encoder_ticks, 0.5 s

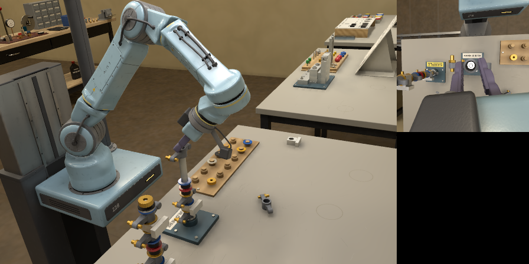R joints -24 34 -41 94 -38 120 109, 455 -52 256, -66 -11 -75, -17 99 0, 26. Torso joints 542. Base. Camera 911 -698 666, -47 77 -43, 87 49 -9
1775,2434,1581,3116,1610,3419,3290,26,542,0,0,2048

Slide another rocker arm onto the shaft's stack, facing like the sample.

1776,2483,1583,3161,1706,3299,3347,17,542,0,0,2048
